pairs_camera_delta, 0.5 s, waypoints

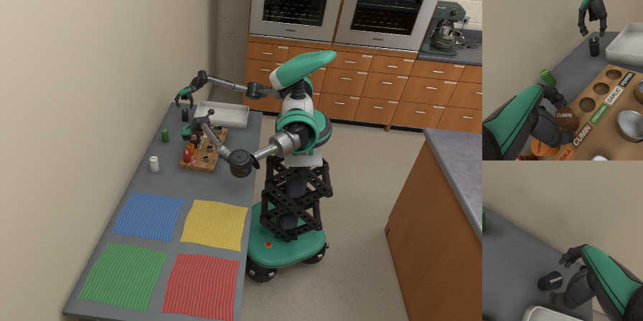R -331 -321 2113, -6 78 62, -97 -18 13, 59, tips 15 10 125, 24 84 126, 6 84 125, -10 41 66, -22 40 59. L -253 -110 1899, 8 63 78, 84 38 -39, 50, tips 15 -14 125, 24 -79 125, 6 -79 125, -10 -40 62, -22 -39 57. Base. Camera 1190, 7 -78 -62

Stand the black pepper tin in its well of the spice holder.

R: position x=+0 y=+0 z=+0 thumb thumb_x=+0 thumb_y=+0 thumb_z=+0 index index_x=+0 index_y=+0 index_z=+0 middle middle_x=+0 middle_y=+0 middle_z=+0 ring ring_x=+0 ring_y=+0 ring_z=+0 little little_x=+0 little_y=+0 little_z=+0 | L: position x=+1 y=-23 z=-19 rotation rx=-0.2 ry=-0.3 rz=-0.1 grip=+8 thumb thumb_x=+0 thumb_y=+4 thumb_z=+0 index index_x=+0 index_y=-5 index_z=+0 middle middle_x=+0 middle_y=-4 middle_z=+0 ring ring_x=+0 ring_y=+0 ring_z=+3 little little_x=+1 little_y=+0 little_z=+2 | base forward=+0 left=+0 turn_left=+0.0
